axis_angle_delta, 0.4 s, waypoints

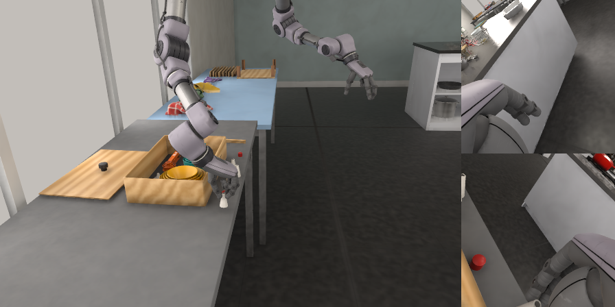R 372 -376 56, 0 -1 -100, 33 94 -1, 6, tips 15 36 124, 21 58 126, 5 56 126, -11 40 63, -27 38 57. L 331 400 210, 0 0 -100, -100 0 0, 96, tips 15 10 123, 26 -104 125, 5 -104 125, -11 -40 66, -27 -38 59. Base. Camera 1106 -953 573, -71 59 -38, 65 76 -4

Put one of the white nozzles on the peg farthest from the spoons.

right position: -2.5 -1.4 8.2; rotation: -0.05 0.14 0.99 9.1; gripper: 0.0; thumb: 0.1 0.5 -0.1; index: 0.0 -0.4 -0.1; middle: 0.0 -0.3 -0.1; ring: 0.0 0.1 -0.2; little: 0.0 0.1 -0.2
left position: 0.0 0.0 0.0; thumb: 0.0 0.0 0.0; index: 0.0 0.0 0.0; middle: 0.0 0.1 0.0; ring: 0.0 0.0 0.0; little: 0.0 0.0 0.0
base: 0.0 0.0 0.0
